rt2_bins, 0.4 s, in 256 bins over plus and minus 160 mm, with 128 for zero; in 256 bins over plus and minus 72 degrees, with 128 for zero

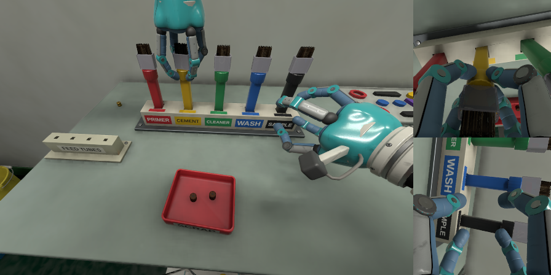R 402 -84 108, 78 56 -27, 56 -45 70, 49, tips 0 -31 123, 31 0 123, 0 31 123, -31 0 123. L 454 129 140, 0 1 -100, 70 -72 -1, 20, tips 0 15 122, 17 0 122, 0 -19 122, -17 0 122. Base. Head 12 46. Camera 155 17 271, 68 15 -72, 22 -98 0

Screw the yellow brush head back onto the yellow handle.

0 128 128 128 128 128 128 156 128 128 128 128 128 128 128 128 128 128 128 128 128 127 128 128 129 43 244 128 128 128 128 128 128 128 128 128 128 128 128 128 128 128 128 128
